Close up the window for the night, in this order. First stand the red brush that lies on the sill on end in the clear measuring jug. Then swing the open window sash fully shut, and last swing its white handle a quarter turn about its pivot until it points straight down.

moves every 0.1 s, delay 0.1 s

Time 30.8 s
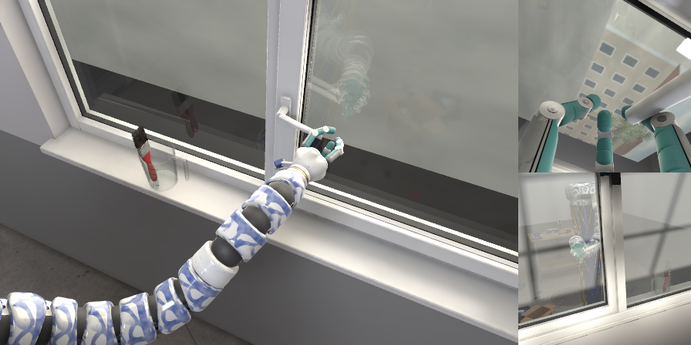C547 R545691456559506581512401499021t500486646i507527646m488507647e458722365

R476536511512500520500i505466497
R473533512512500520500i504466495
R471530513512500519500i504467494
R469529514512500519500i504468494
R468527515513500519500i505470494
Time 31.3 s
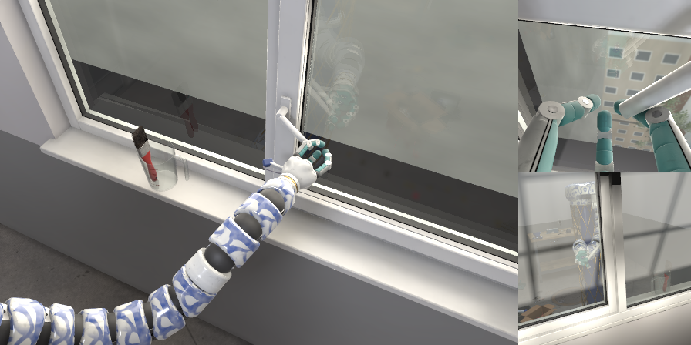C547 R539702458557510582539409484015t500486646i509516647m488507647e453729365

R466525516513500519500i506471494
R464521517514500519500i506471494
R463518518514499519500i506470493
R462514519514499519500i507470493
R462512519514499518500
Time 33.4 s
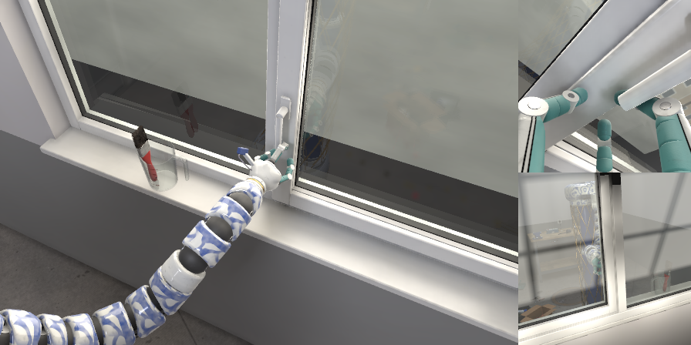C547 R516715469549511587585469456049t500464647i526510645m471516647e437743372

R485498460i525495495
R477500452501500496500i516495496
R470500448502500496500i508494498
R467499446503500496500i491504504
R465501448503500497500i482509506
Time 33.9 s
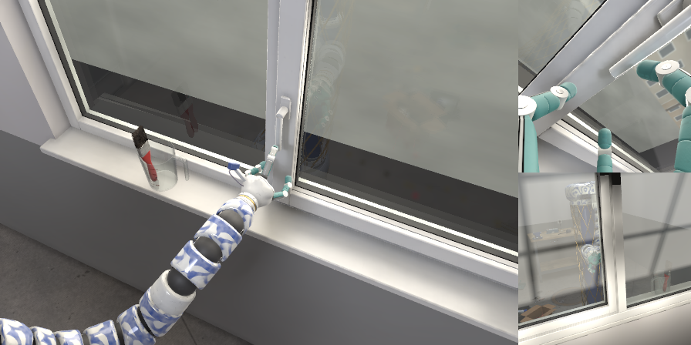C547 R510714454550508586583467455085t500455647i561510640m461522647e433748360

R468501455503499498500i482509505
R474500466i488505503
R482500480502499499500i493504501
hold
R495500497i498502500
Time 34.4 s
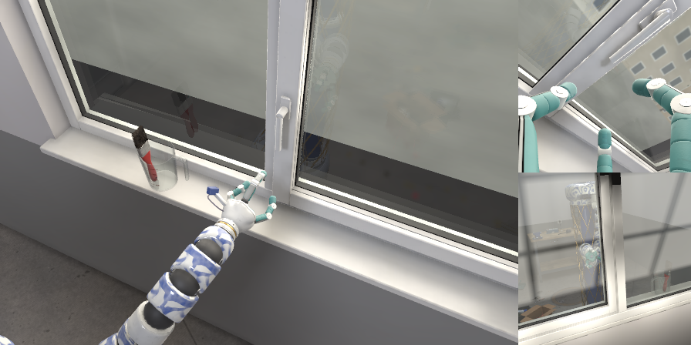C547 R500714438550504586582466454075t500455647i542520646m461522647e423755347

hold
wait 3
R499499498
R499499497
hold
hold
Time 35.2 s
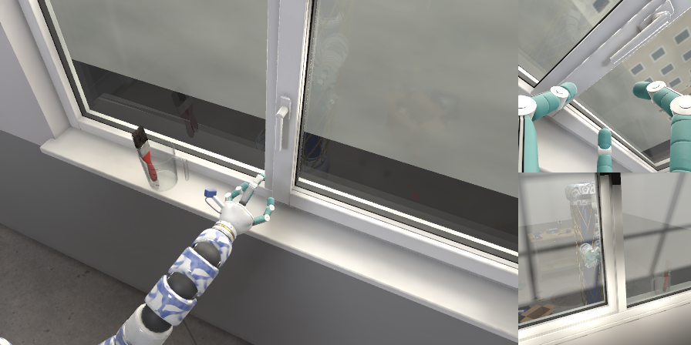C547 R499714436550503587582466454074t500455647i540522647m461522647e422755346

hold
hold
hold
hold
hold
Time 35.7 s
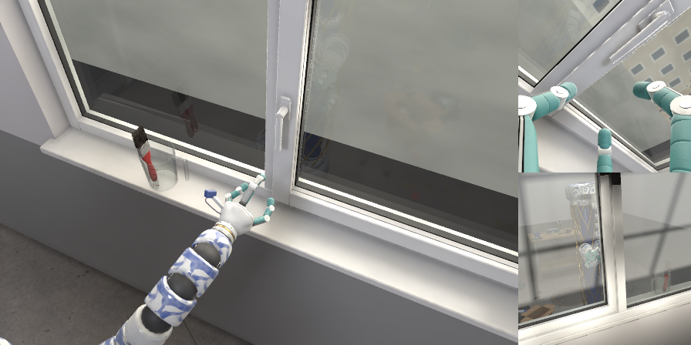C547 R499714436550503587582466454074t500455647i540522647m461522647e422755345

hold
hold
hold
hold
hold
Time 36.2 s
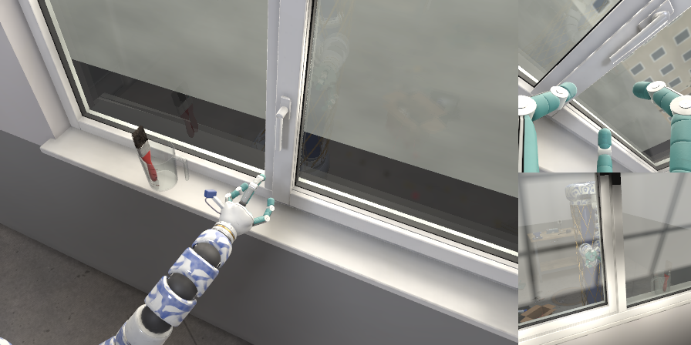C547 R499714436550503587582466454074t500455647i540522647m461522647e422755345

done
